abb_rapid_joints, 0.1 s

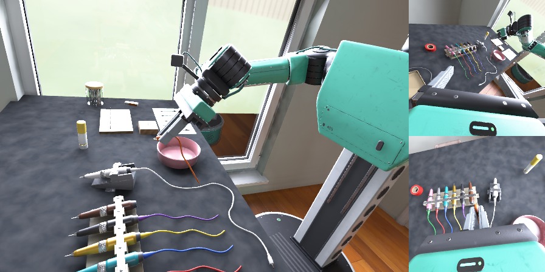R joints 70 29 -63 103 -139 98 66, 688 -128 962, 59 -9 -80, -14 -99 1, 9. L joints 26 48 5 114 -80 81 -14, 552 306 1050, 40 -80 -44, -81 -53 24, 110. Torso joints 561. Camera 859 285 1224, -49 -73 -48, -87 47 17
T_ROB_R: MoveAbsJ [70.3,28.8,-62.8,103.1,-139.5,98.0,66.4], vmax, fine, tool0;
T_ROB_R: g_MoveTo 9.1;
T_ROB_L: MoveAbsJ [26.4,48.1,5.2,114.0,-80.4,81.2,-14.1], vmax, fine, tool0;
T_ROB_L: g_MoveTo 110.0;
Set_torso [560.6];

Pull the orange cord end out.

T_ROB_R: MoveAbsJ [69.9,35.1,-60.0,106.6,-135.2,98.1,63.3], vmax, fine, tool0;
T_ROB_R: g_MoveTo 0.0;
